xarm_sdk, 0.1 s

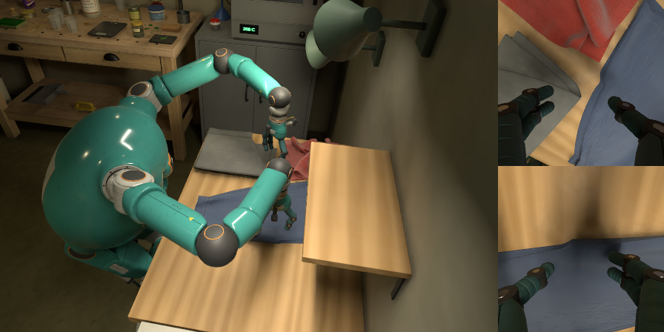R 492 -245 869, 0 0 -100, -98 21 0, 71, tips 0 -45 146, 12 44 147, -12 43 147. L 550 45 922, 0 -1 -100, 33 -94 1, 71, tips 0 45 146, 12 -44 147, -12 -44 147. Base. Camera 285 -972 1783, 12 74 -66, 99 -14 3
right.set_servo_cartesian([491.9, -245.2, 869.2, -179.8, -0.2, -102.4])
right.set_gripper_position(478)
right.move_thumb(0.0, -44.5, 145.5)
right.move_index(11.5, 43.8, 146.8)
right.move_middle(-11.5, 43.3, 146.9)
left.set_servo_cartesian([549.7, 44.6, 921.9, 179.3, 0.0, 19.3])
left.set_gripper_position(481)
left.move_thumb(0.0, 44.8, 145.6)
left.move_index(11.5, -43.7, 146.9)
left.move_middle(-11.5, -43.6, 146.7)
base.move(0.0, 0.0, 0.0)

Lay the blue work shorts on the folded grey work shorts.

right.set_servo_cartesian([491.9, -245.3, 869.1, -179.8, -0.2, -102.4])
right.set_gripper_position(483)
right.move_thumb(0.0, -44.8, 145.5)
right.move_index(11.5, 44.1, 146.8)
right.move_middle(-11.5, 43.7, 147.0)
left.set_servo_cartesian([549.2, 37.1, 917.2, 179.3, 0.0, 25.2])
left.set_gripper_position(485)
left.move_thumb(0.0, 44.9, 145.6)
left.move_index(11.5, -44.1, 146.9)
left.move_middle(-11.5, -43.9, 146.7)
